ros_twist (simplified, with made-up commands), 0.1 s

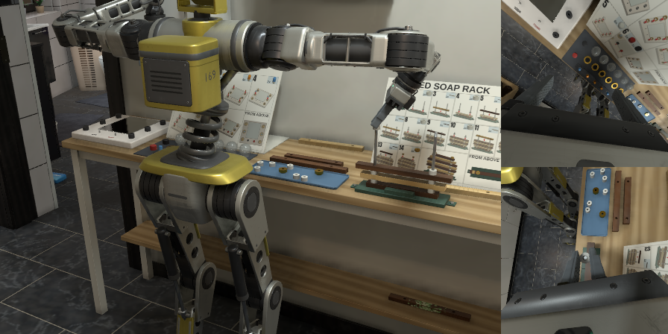R 286 -382 204, -14 54 -83, 97 26 0, 18. L 320 380 315, 0 0 -100, 48 -88 0, 110. Base. Camera -1189 -851 670, 80 47 -36, 50 -87 -4

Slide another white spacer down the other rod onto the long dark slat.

right_twist: {linear: {x: -0.002, y: 0.002, z: -0.205}, angular: {x: 0.00, y: 0.00, z: 0.00}}
right_gripper: {position: 0.015}
left_twist: {linear: {x: 0.000, y: 0.000, z: 0.000}, angular: {x: 0.00, y: 0.00, z: 0.00}}
left_gripper: {position: 0.110}
cmd_vel: {linear: {x: 0.000, y: 0.000}, angular: {z: 0.00}}
